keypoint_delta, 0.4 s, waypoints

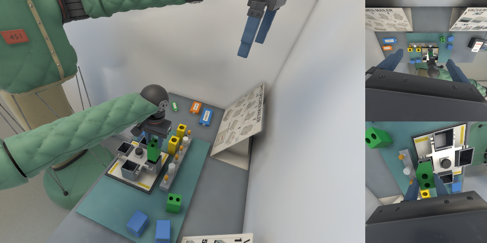R -50 540 444, 0 100 0, -94 0 34, 37. L 172 131 412, 0 100 0, -56 0 -83, 110. Base. Camera 740, 7 68 73, 99 -11 0

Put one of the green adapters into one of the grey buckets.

R499532500495501502506501498 L500500500 B500500500
